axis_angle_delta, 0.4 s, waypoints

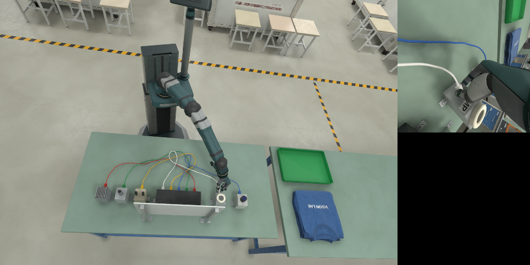R 809 189 883, 46 -48 -75, 24 88 -41, 1, tips 17 36 124, 16 59 126, 6 45 62. Base. Camera 1079 -236 2248, -45 26 -85, 29 95 14

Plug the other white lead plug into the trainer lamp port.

position: 1.1 -0.9 0.1; rotation: -0.45 -0.89 0.00 0.5; gripper: 0.0; thumb: 0.4 3.3 -1.7; index: 0.8 -3.5 -1.9; middle: 0.0 0.0 0.0
base: 0.0 0.0 0.0
